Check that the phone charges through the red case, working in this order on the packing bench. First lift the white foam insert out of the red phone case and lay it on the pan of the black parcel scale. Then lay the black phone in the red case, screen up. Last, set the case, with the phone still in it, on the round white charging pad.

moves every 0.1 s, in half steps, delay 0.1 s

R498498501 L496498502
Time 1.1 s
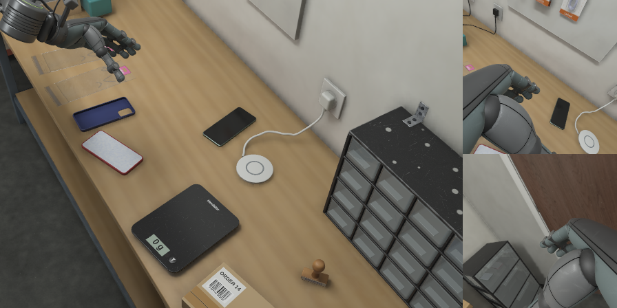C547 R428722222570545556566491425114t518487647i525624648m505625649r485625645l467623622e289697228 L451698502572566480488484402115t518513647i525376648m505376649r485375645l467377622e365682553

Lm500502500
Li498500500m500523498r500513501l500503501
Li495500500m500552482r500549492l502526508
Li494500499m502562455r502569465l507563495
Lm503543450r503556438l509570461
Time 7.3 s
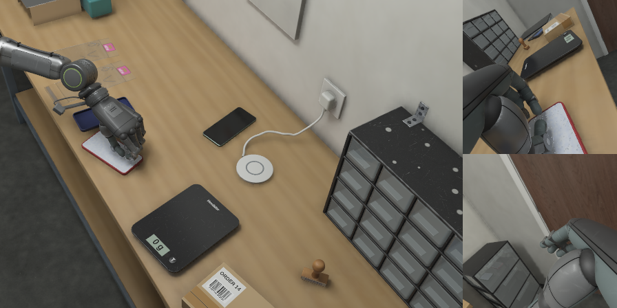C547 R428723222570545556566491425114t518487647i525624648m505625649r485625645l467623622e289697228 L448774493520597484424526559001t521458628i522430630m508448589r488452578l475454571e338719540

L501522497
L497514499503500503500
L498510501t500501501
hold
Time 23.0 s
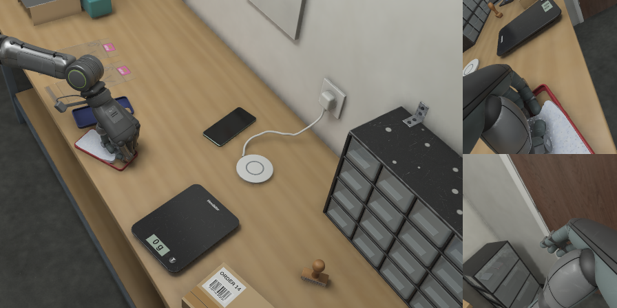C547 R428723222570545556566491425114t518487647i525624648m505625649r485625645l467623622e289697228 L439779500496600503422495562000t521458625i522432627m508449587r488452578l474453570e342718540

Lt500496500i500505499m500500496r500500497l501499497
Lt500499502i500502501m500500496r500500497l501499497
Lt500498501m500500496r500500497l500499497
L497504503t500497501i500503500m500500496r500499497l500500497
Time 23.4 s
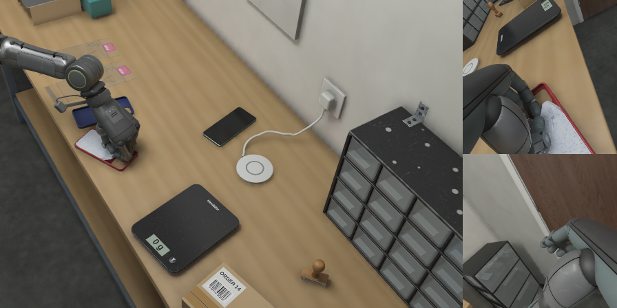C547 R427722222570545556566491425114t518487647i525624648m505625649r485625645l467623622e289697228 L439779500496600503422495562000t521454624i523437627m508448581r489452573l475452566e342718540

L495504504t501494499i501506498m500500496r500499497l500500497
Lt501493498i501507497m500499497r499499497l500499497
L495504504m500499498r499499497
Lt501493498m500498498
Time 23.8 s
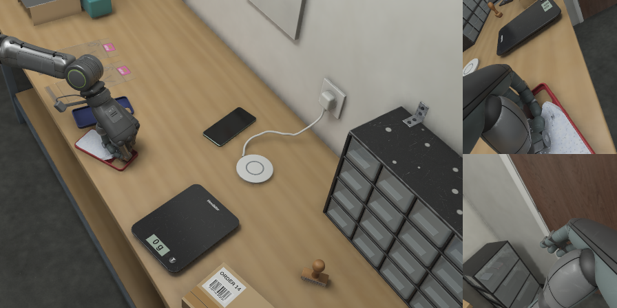C547 R428723222570545556566491425114t518487647i525624648m505625649r485625645l467623622e289697228 L439779500496600503422495562000t521454625i523436628m508448576r488451569l475452562e342718540

L502502499i502508497r500498498l500499499
L509500496
L516496491t501492497
L521494487i500509496
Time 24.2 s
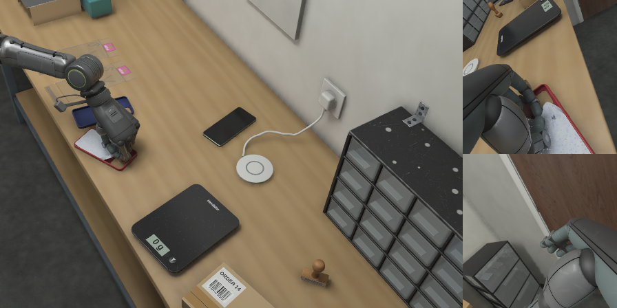C547 R427722222570545556566491425114t518487647i525624648m505625649r485625645l467623622e289697228 L439779500496600503422495562000t522454626i524437628m508446574r488449567l474450560e342718540

L522486484
L522480484t501491496i501509495
L519470488t501490496i502509495
L513464490
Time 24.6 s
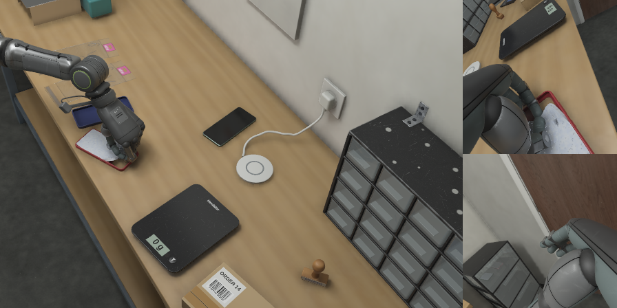C547 R428722222570545556566491425114t518487647i525624648m505625649r485625645l467623622e289697228 L443777497496600503422495562000t521454627i523437629m508446574r488449567l474450560e346720538

L506452498498500496500
L494442502494500492500i501510494
L484420509491500489500
L477398512487500486500
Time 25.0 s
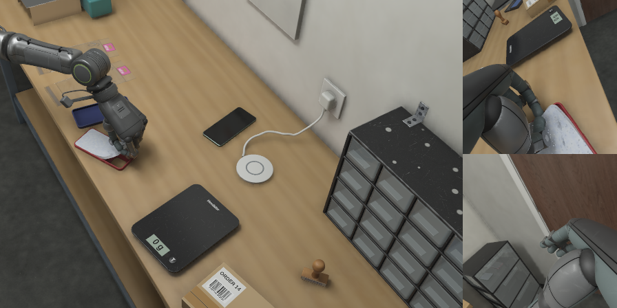C547 R428722222570545556566491425114t518487647i525624648m505625649r485625645l467623622e289697228 L445770496497600502422496562000t521454627i523437630m508446574r488449567l474450560e348715541

L471386514487500486500
L471386514488500488500
L473394513489500489500
L475404513492500490500
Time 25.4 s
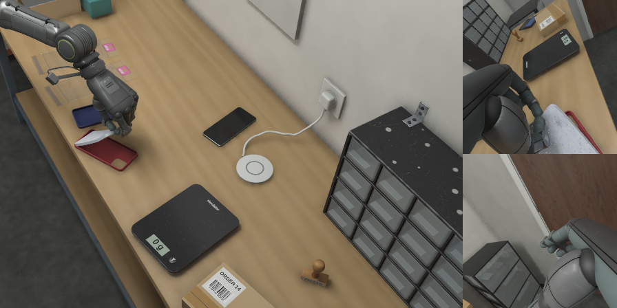C547 R427722223570545556566491425114t518487647i525624648m505625649r485625645l467623622e289697228 L441752498506600496422507562000t521454627i522437629m508446574r488449567l474450560e343692554

L477414512492500492500
L483440507
L491466504
hold
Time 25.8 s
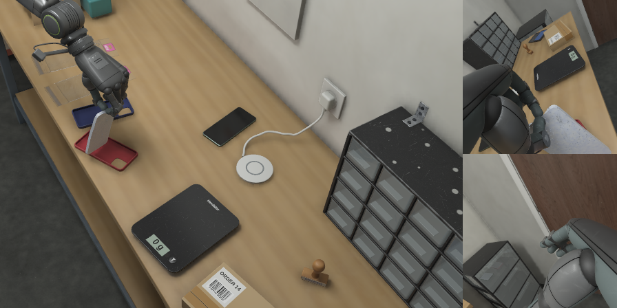C547 R428722223570545556566491425114t518487647i525624648m505625649r485625645l467623622e289697228 L438737500511599492422513561000t521454627i522437629m508446574r488449567l474450560e343662561

hold
hold
hold
hold
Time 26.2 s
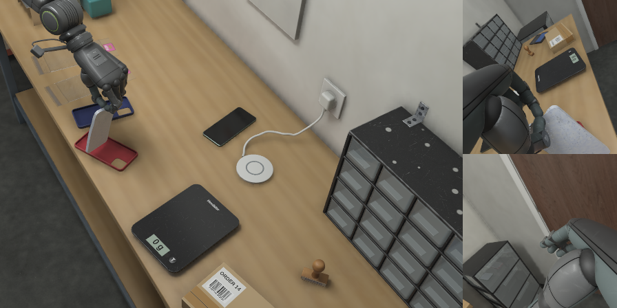C547 R428722223570545556566491425114t518487647i525624648m505625649r485625645l467623622e289697228 L438736500511599492422514561000t521454627i522437629m508446574r488449567l474450560e344659562

hold
hold
hold
hold
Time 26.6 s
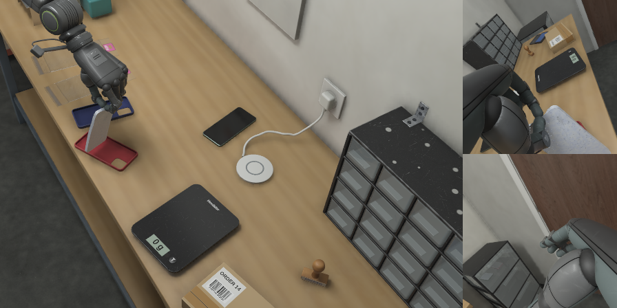C547 R428722223570545556566491425114t518487647i525624648m505625649r485625645l467623622e289697228 L437736500510599492422513561000t521454627i522437629m508446574r488449567l474450560e344659562

hold
hold
hold
hold
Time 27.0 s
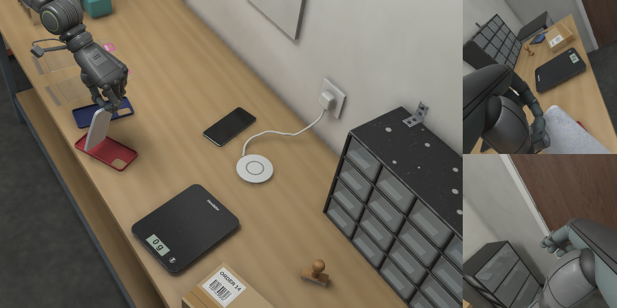C547 R428722223570545556566491425114t518487647i525624648m505625649r485625645l467623622e289697228 L437736500510599492422513561000t521454627i522437629m508446574r488449567l474450560e344659562

L514488481499504498500
L532478463499510498500
L552474443499514498500
L563474434499516498500
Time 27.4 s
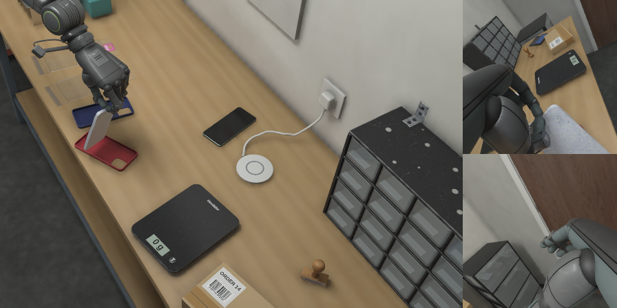C547 R427722223570545556566491425114t518487647i525624648m505625649r485625645l467623622e289697228 L440735497511599491424514563000t521454627i522437629m508446574r488449567l474450560e345663561

L576478427497514499500
L584482421497514497500
L592488415497514497500
L597494411496514495500
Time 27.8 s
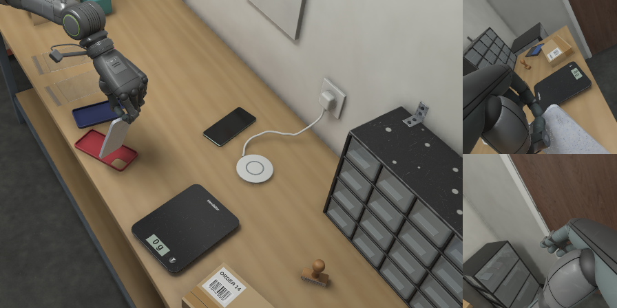C547 R428722223570545556566491425114t518487647i525624648m505625649r485625645l467623622e289697228 L452731486511599489429515569000t521454627i522437629m508446574r488449567l474450560e357688554

L601498410496512495500
L601502410496510495500
L601506410496510495500
L598512409498508496500
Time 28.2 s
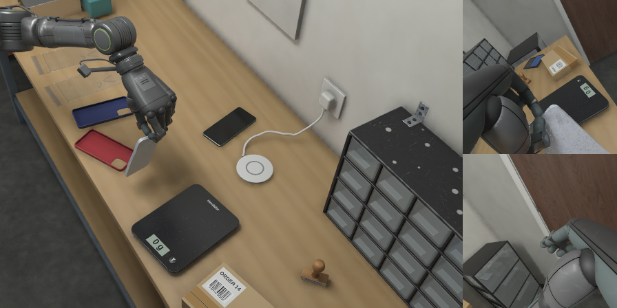C547 R428723222570545556566491425114t518487647i525624648m505625649r485625645l467623622e289697228 L469731470511598486435518574000t521454627i522437629m508446574r488449567l474450560e377709535

L594524408498506496500
L586540410498504496500
L576560412
L566576416496500495500
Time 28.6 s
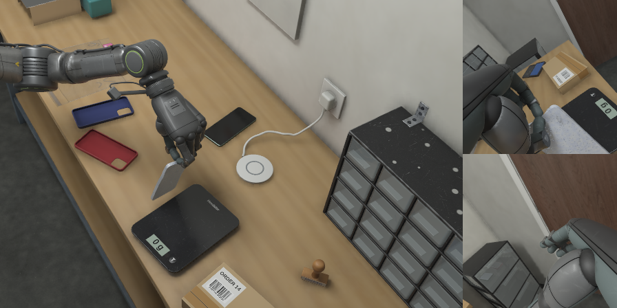C547 R428723222570545556566491425114t518487647i525624648m505625649r485625645l467623622e289697228 L486735455512598484439520576000t521454627i522437629m508446574r488449567l474450560e394720513

L559588423495500493500
L554600434494500492500
L545606446492498490500
L535606459492498490500
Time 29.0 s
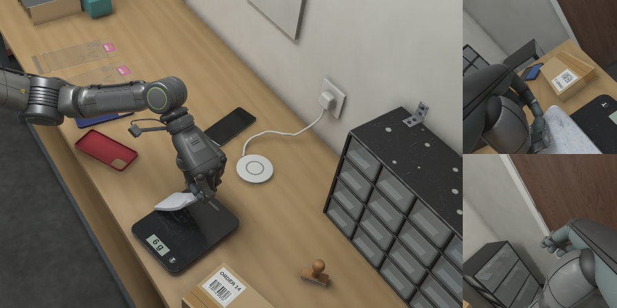C547 R428723222570545556566491425114t518487647i525624648m505625649r485625645l467623622e289696228 L497749440514597481440523576000t521454627i522437629m508446574r488449567l474450560e400728494

L523596473492498492500
L515578485495498493500
L508556492496498495500
L502530499
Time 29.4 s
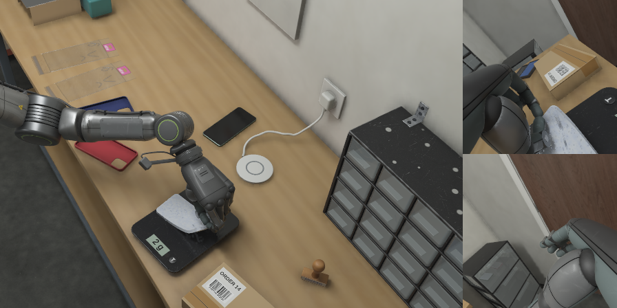C547 R428723222570545556566491425114t518487647i525624648m505625649r485625645l467623622e289696228 L503765433517596477441529575000t521454627i522437629m508446574r488449567l474450560e400732485

hold
hold
hold
hold
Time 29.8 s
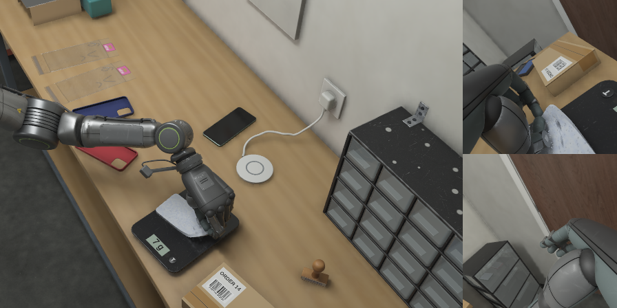C547 R428723222570545556566491425114t518487647i525624648m505625649r485625645l467623622e289696228 L503769433519595476441530575000t521454627i522437629m508446574r488449567l474450560e399734483

hold
L502502499
L506504493
L508502492t501493497i501506496m500500502r500501502l501501502
L506500493t500497499i500501499m500502507r500501505l501502506
L505496496t500504501i499494500m500504510r500504508l500501506
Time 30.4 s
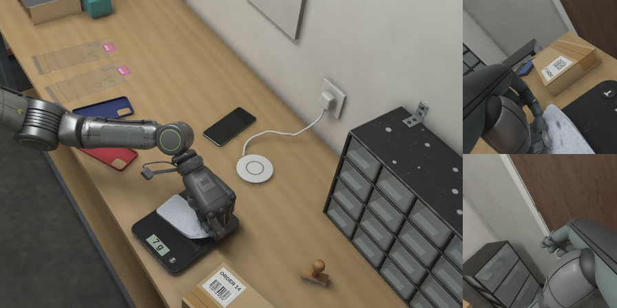C547 R428723222570545556566491425114t518487647i525624648m505625649r485625645l467623622e289696228 L504770432519595476441530575000t521454627i522437630m508446575r488449567l474450561e400733482

L502492495t500501501i500497500m499501510r500502508l501502507
L503484497t500505501i499494500l501502505
L503478497t500507500i499493500m500500503r500500503
L502464504501500497500t500510501i499491500m500500502r500500502
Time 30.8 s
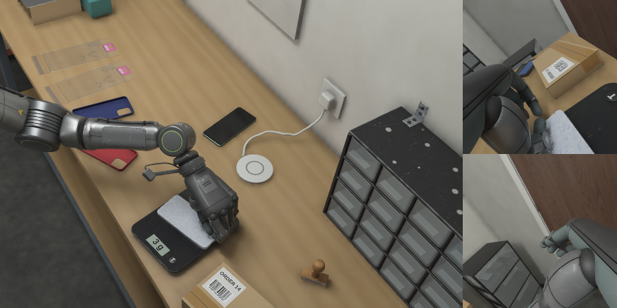C547 R428723222570545556566491425114t518487647i525624648m505625649r485625645l467623622e289696228 L505769430519595476441530575000t521456628i522432630m507449586r488452577l475453569e401733481

L500452515503498497500t500510500i499490500l500500501
L498440542507496497500t499510499i498490500
L497436571511494495500t499509499i499490500
L495444597517494493500t499508500i499493500
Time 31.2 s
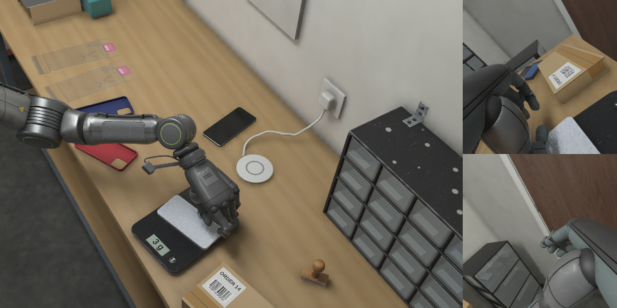C547 R428723222570545556566491425114t518487647i525624648m505625649r485625645l467623622e289696228 L506762433520595478440530575017t520468628i520419630m507449588r488452579l475454571e401732484

L494456615520492491500
L496470625522490491500
L498478629522490491500
L497486632522490491500
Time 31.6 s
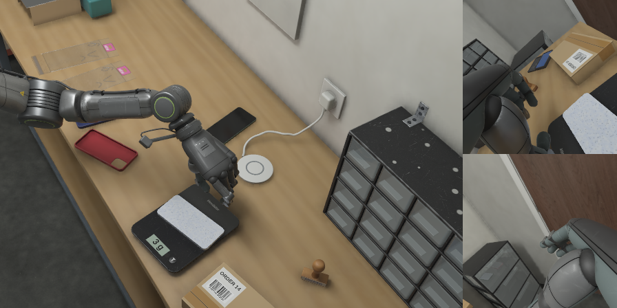C547 R428722222570545556566491425114t518487647i525624648m505625649r485625645l467623622e289696228 L506754451525596489438525575028t519476628i519412630m507449588r488452579l475454571e399728496

L497490632524490490500
L497496632524490490500
L499502633524490490500
L503506631524490490500
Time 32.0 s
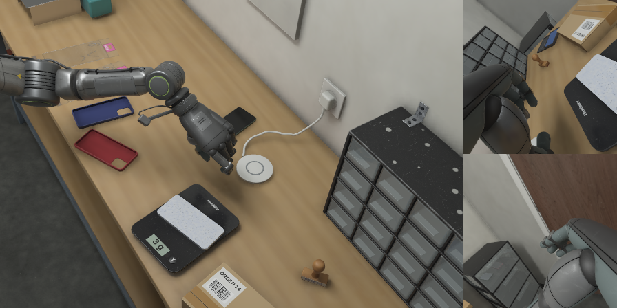C547 R428723222570545556566491425114t518487647i525624648m505625649r485625645l467623622e289697228 L506752473531595504435518574028t519476628i519412630m507449588r488452579l475454571e394723509

L505512630522490491500
L511518628522490491500
L514524626522490491500
L518532625522490491500
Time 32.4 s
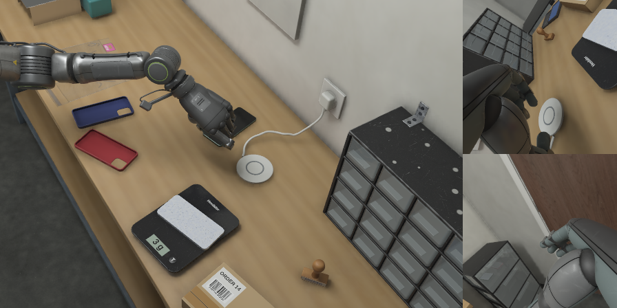C547 R428722222570545556566491425114t518487647i525624648m505625649r485625645l467623622e289697228 L507754496535592518432512572028t519476628i519412630m507449588r488452579l475454571e390719518

L519538622520492491500
L522542610518492492500
L523542595517494493500
L520536574513494495500
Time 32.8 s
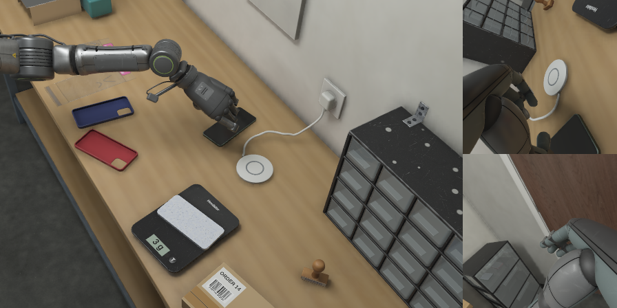C547 R428722223570545556566491425114t518487647i525624648m505625649r485625645l467623622e289697228 L511760517538587530429507570028t519476628i519412630m507449588r488452579l475454571e390716521

L516528554511496495500
L509516531
hold
hold
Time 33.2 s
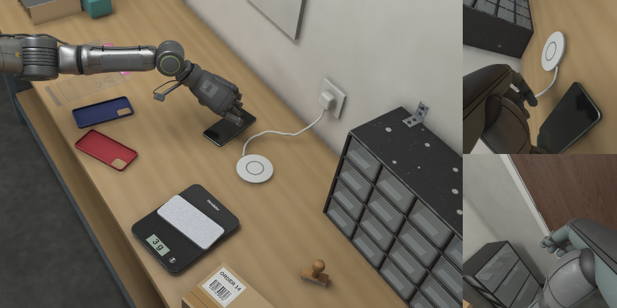C547 R428722223570545556566491425114t518487647i525624648m505625649r485625645l467623622e289697228 L514765528540584536427505568028t519476628i519412630m507449588r488452579l475454571e392715520

hold
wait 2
L499498498
hold
L499498498
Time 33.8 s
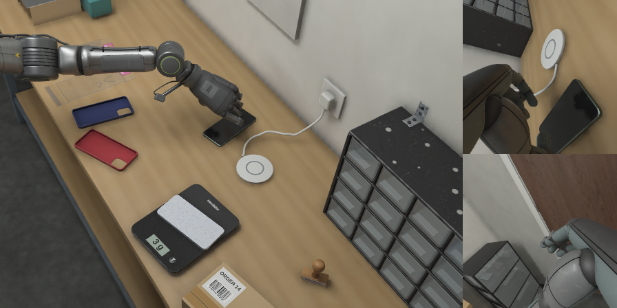C547 R428722223570545556566491425114t518487647i525624648m505625649r485625645l467623622e289697228 L514765529540584537427504568028t519476628i519412630m507449588r488452579l475454571e392715520

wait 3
Lt500500501i500499502m500500501
Lt501505510i500491512m499499514
Lt500518518i503478518m498486538
Lt502529517i504470514m499451554
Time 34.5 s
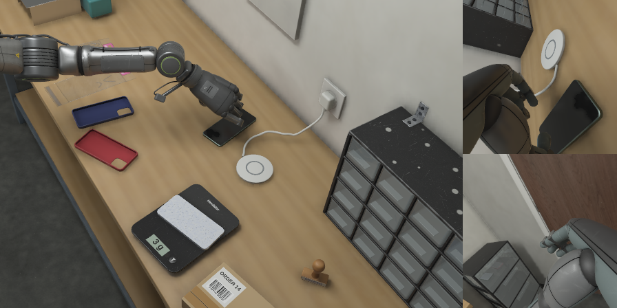C547 R428722223570545556566491425114t518487647i525624648m505625649r485625645l467623622e289697228 L514765528540584537427504568031t520478632i519408635m507449593r488452579l475454571e392715520

Lt500527508i506477505m501438542
Lt498516501i507490500m502452517
Lt497506499i505497500m502474502
Lt498503499m501487500
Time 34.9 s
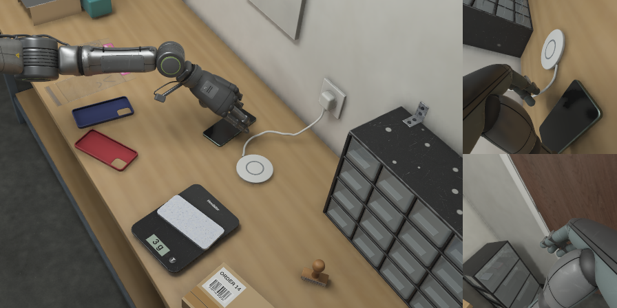C547 R428722223570545556566491425114t518487647i525624648m505625649r485625645l467623622e289697228 L514765528540584537427504568110t520510648i526377649m507389650r488452579l475454571e392715520

hold
Lt500499500m500499500
L498500501t500495501i500502500m500505499
L499504503499500498500t500492501i500506500m500509500
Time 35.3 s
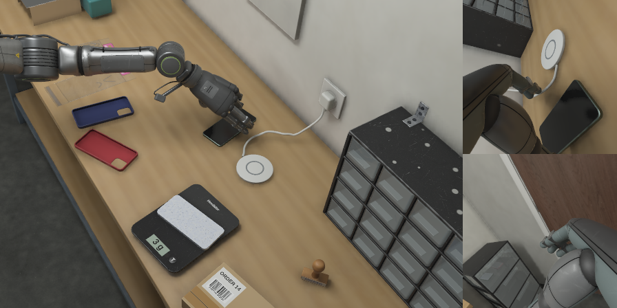C547 R428722223570545556566491425114t518487647i525624648m505625649r485625645l467623622e289697228 L514765528540584537427504568115t518512647i528378649m508376650r488452579l475454571e392715520

L499508503t500490501i500507500m500510500
L499512503t500490500i500508499m500510500
L499512503t500490500i500508499m500510500
L499512503t500498500i500503500m500505500
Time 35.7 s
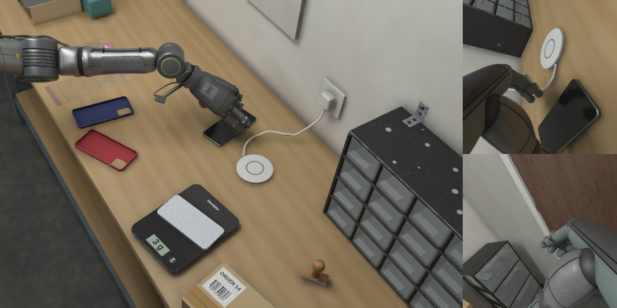C547 R428722223570545556566491425114t518487647i525624648m505625649r485625645l467623622e289697228 L515767529540584537427505568094t518500649i528388650m508388649r488452579l475454571e393715519

L499510503t500497500i500503500m500503500
L499510503499500498500t500499500i500501500
L499510503t500495500i500503500m500503500r500499498l500499498
L499512503t500500499i500501500m500501500r500499500l501500500
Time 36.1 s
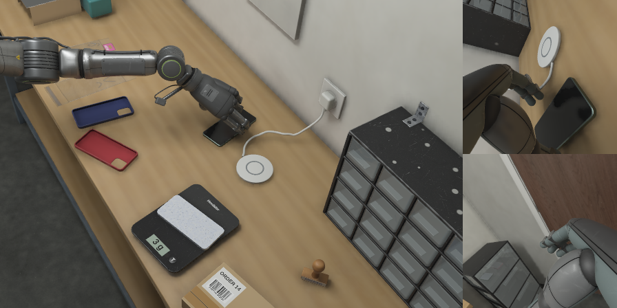C547 R428722222570545556566491425114t518487647i525624648m505625649r485625645l467623622e289697228 L515769529541584537427505568084t518495648i528393649m508394649r488452579l475454571e393716519

L496512502t499500500m500501500
L498512501t500495500i500503500m500502500r500500499l500500499
L498510501t500499500i500501500m500499500r500501500l499500500
L499510503t500501500l500500501
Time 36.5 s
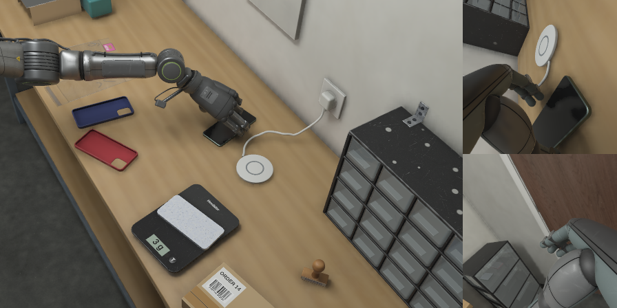C547 R428722223570545556566491425114t518487647i525624648m505625649r485625645l467623622e289697228 L515771529541584536427506568080t518493648i528395649m508396649r488452578l475454570e393716518

L499508503r500500501
Ll501500500
hold
Li500499500
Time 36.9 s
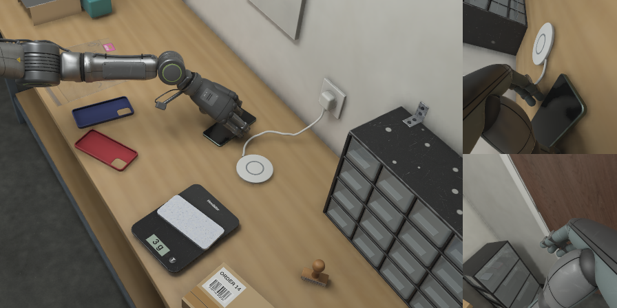C547 R428722223570545556566491425114t518487647i525624648m505625649r485625645l467623622e289697228 L515773529541584537427506568081t518493648i528395649m508395649r489452579l475454571e394717517

Lt500497500i500503500m500504500
Lt500496500m500505500
Lt500496500i500504500m500505500
Lt500496500i500504500m500504500
Lt500496500i500504500
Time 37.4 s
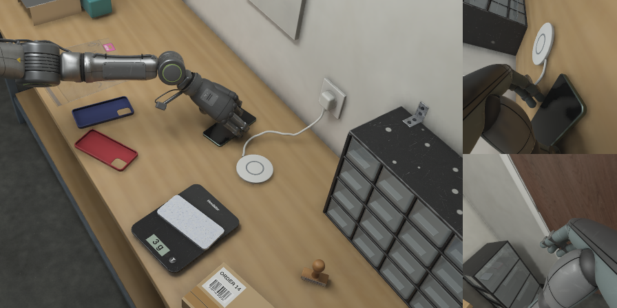C547 R428722222570545556566491425114t518487647i525624648m505625649r485625645l467623622e289697228 L515773529541584537427506568074t518490648i528398649m508400649r489452579l475454571e394717517

Lt500498500i500501500
Lt501494500i500503500m500504500r500500497l500499498
Lr500500496l501500497
Lt500494500i500504500m500504500l501500497
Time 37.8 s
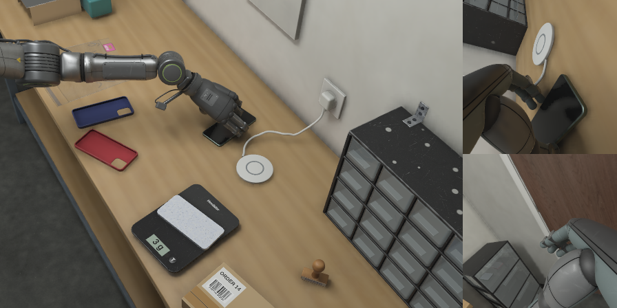C547 R428722222570545556566491425114t518487647i525624648m505625649r485625645l467623622e289697228 L515773529541584537427506568066t518486648i528401649m508404649r489452577l475453570e394717517

Lr500500496l500500497
Lt500497500l500500497
Lt501498500r499499498l500499498
Lt501499500i500503500m500499500
Lr500499501l500500501
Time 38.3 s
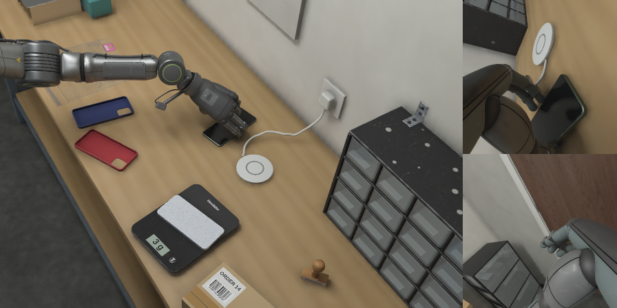C547 R428722222570545556566491425114t518487647i525624648m505625649r485625645l467623622e289697228 L515773529541584537427506568065t518486648i528401649m507406649r488452572l475452566e394717517

Lt501497500i500504500r500500502l500500502
L497500499t501494499i500505499m500502499r500499500l501500500
L494500496498502501500r500499498l500499498
L486498488t501493500i500505500r500499497l500499497
L474498479498504501500t501493500i500506500m500502500r500499497l500499497
L458498461498506501500
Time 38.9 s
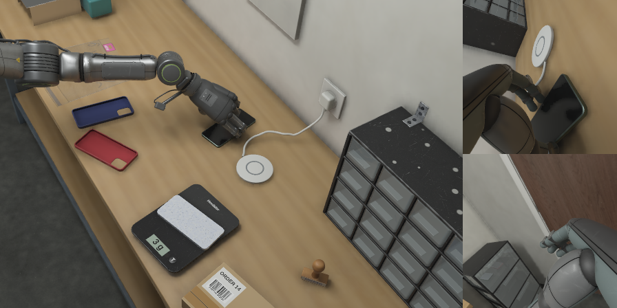C547 R428722223570545556566491425114t518487647i525624648m505625649r485625645l467623622e289697228 L514773528541584536428506569063t518485648i528401649m507408648r488451571l474451564e393717517

L443498446499506503500r500499498
L432500437499508503500i499507500
L428500433497508503500
L427500431497508503500
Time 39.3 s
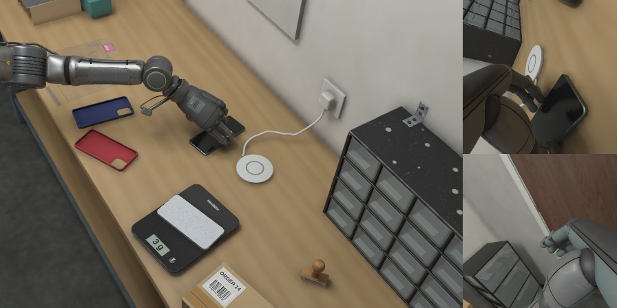C547 R428722223570545556566491425114t518487647i525624648m505625649r485625645l467623622e289697228 L505773519541584534430506571062t517485648i528402649m507410648r488450569l474451563e384722520

L427500429497510503500i500506500
L427500431497510503500r499500501
L426500432498510505500t501495499l501500501
L426500432496508506500
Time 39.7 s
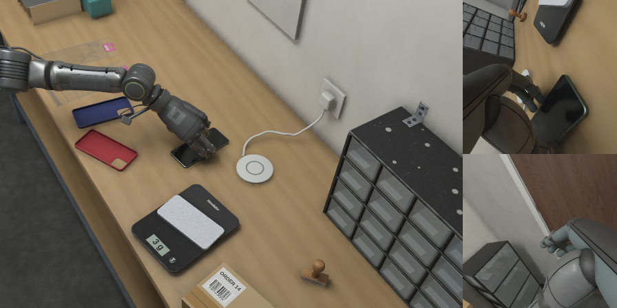C547 R428722222570545556566491425114t518487647i525624648m505625649r485625645l467623622e289697228 L493773507542585531434506575062t517485648i528402649m507410648r488450569l474451563e373727522

L427500431496508506500i500505500
L427500431495508504500t501495500r500501500
L427500431497510503500m500499500r500501501l500501501
L427500431497510503500
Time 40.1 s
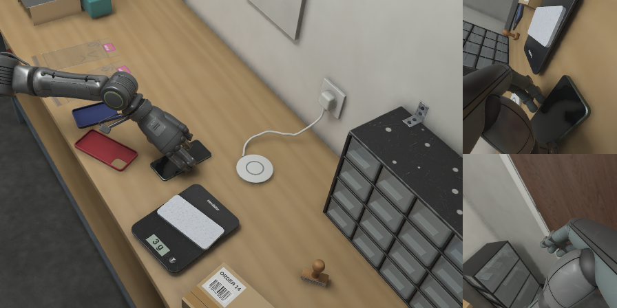C547 R428722222570545556566491425114t518487647i525624648m505625649r485625645l467623622e289697228 L480773495541587527437505578062t517485648i528402650m507410648r488450570l474451563e364731522

L427500431498510505500t502496500r500500501
L427500431498508505500r500500501l501500501
L428500433498508505500t502495500
L427500431497508503500l501500500
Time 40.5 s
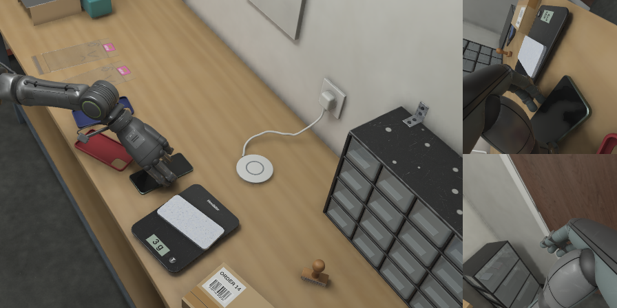C547 R428722222570545556566491425114t518487647i525624648m505625649r485625645l467623622e289697228 L468773482541588524442505581062t518485648i528402650m507409648r488451571l474452565e356736519

L427500431497510503500t501494500i499505499m500501500r500500499
L427500431497510503500
L428500433496510506500l500500499
L431500434498508505500t502495500
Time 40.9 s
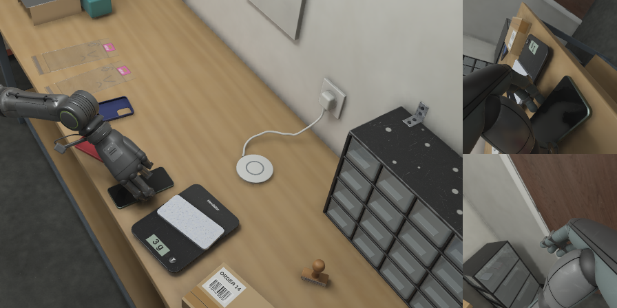C547 R428723222570545556566491425114t518487647i525624648m505625649r485625645l467623622e289697228 L456773470540589521446505584061t517485648i528402649m507409648r488451571l475452564e348741514

L435500438497508503500t502496500i500504500m500499500
L445500447497506503500r500500501l501500501
L454500458497506503500
L466500471
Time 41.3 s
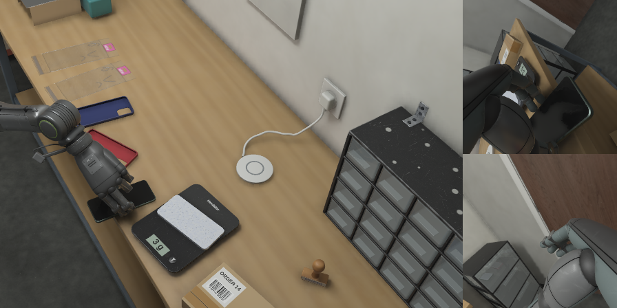C547 R428723222570545556566491425114t518487647i525624648m505625649r485625645l467623622e289697228 L446773459539590519450504586062t518485648i528402649m507409648r488451571l474452564e341747506

L476500480
L487500490498502501500i499505500
L494500496
Lt502495500
